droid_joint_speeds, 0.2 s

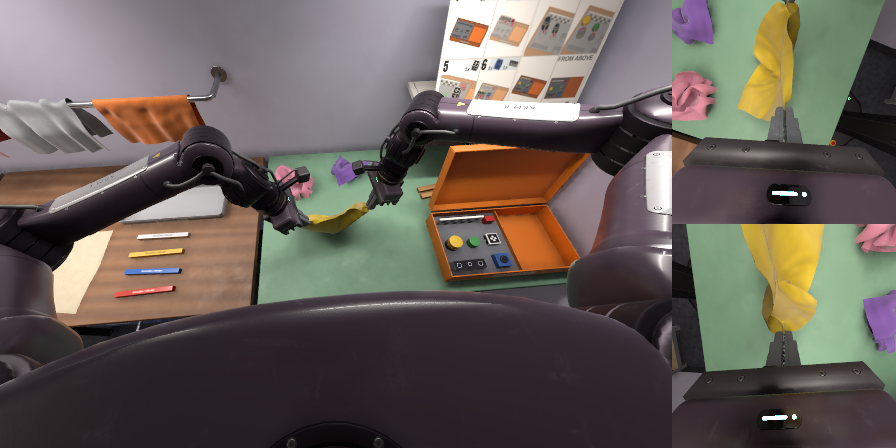R joints 92 45 -108 102 -64 6 50, 464 -144 161, -3 22 -97, 99 13 0, 2. L joints 64 45 -73 119 -72 -14 79, 409 47 196, 10 -39 -91, -97 -24 0, 2. Torso joints 797. Base. Head -6 62. Camera 120 -7 709, 47 -5 -88, -10 -99 0

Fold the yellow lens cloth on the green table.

[0.28, 0.08, 0.04, 0.12, -0.26, 0.27, -0.38, 0.96, 0.38, 0.09, -0.25, 0.48, 0.01, -0.03, 0.82, 0.99, 0.001, 0.000, 0.000, 0.00, 0.00, 0.00]
